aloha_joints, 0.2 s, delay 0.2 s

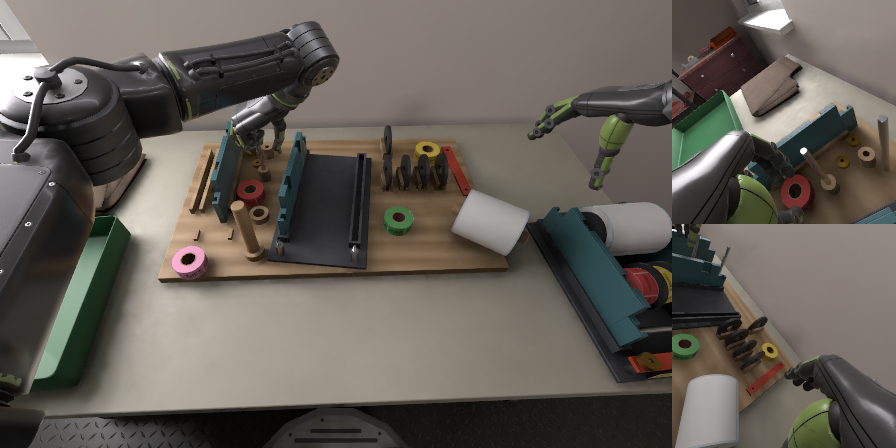R joints 104 80 -93 105 95 -58 0, 486 -356 222, 7 4 -100, 90 43 8, 96, tips 15 -12 123, 21 106 124, 4 106 126, -12 107 122, -28 105 102. L joints 95 8 -100 59 67 -107 135, 610 138 149, 13 1 -99, -7 -100 -2, 30, tips 15 -24 124, 24 -69 126, 6 -69 125, -10 -40 66, -21 -39 59. Torso joints 343. Base. Head 0 52. Camera 98 -3 545, 62 0 -78, 0 -100 0
[1.656, 0.143, -1.746, 1.025, 1.171, -1.865, 2.350, 0.31, 0.015, -0.024, 0.124, 0.024, -0.069, 0.126, 0.006, -0.069, 0.125, -0.010, -0.040, 0.066, -0.021, -0.039, 0.059, 1.809, 1.389, -1.617, 1.831, 1.666, -1.017, 0.008, 1.00, 0.015, -0.012, 0.123, 0.021, 0.106, 0.124, 0.004, 0.106, 0.126, -0.012, 0.107, 0.122, -0.028, 0.105, 0.102, 0.343, 0.000, 0.000, 0.000, -0.001, 0.900]

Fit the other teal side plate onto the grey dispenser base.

[1.660, 0.359, -1.788, 1.194, 1.061, -1.727, 2.502, 0.31, 0.015, -0.024, 0.124, 0.024, -0.069, 0.126, 0.006, -0.069, 0.125, -0.010, -0.040, 0.066, -0.022, -0.039, 0.059, 1.807, 1.391, -1.618, 1.830, 1.667, -1.014, 0.005, 1.00, 0.015, -0.013, 0.123, 0.021, 0.106, 0.124, 0.004, 0.107, 0.125, -0.012, 0.106, 0.122, -0.028, 0.105, 0.101, 0.344, 0.000, 0.000, 0.000, -0.001, 0.900]
